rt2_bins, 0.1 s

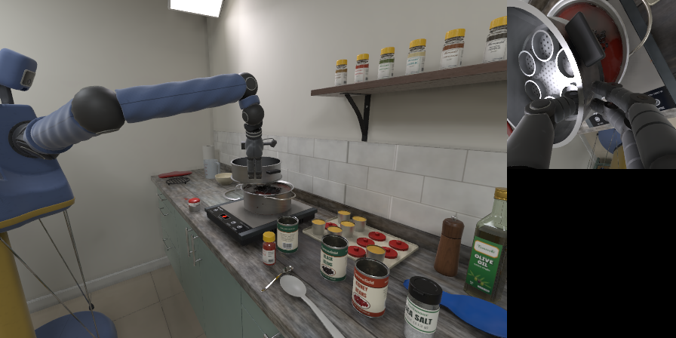R 485 -987 245, 38 20 -90, -81 -41 -43, 0, tips 0 -11 176, 15 8 177, -15 8 178. Base. Camera -324 -1437 468, 85 48 -22, 49 -87 -3

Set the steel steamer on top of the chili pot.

0 127 120 128 128 128 128 255 128 128 128 128 128 128 128 128 128 128 128 128
